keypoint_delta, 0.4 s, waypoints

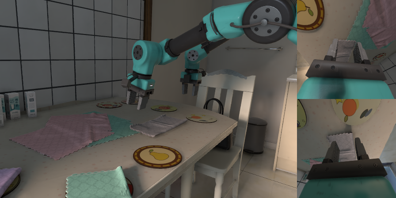R 218 194 1130, -2 100 1, 78 2 -62, 45. L -39 186 813, -17 97 15, -77 -23 60, 44. Camera 340, 1 20 98, 100 -3 0

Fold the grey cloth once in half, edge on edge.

R556458493497501501505500495 L485455443532519472542493464
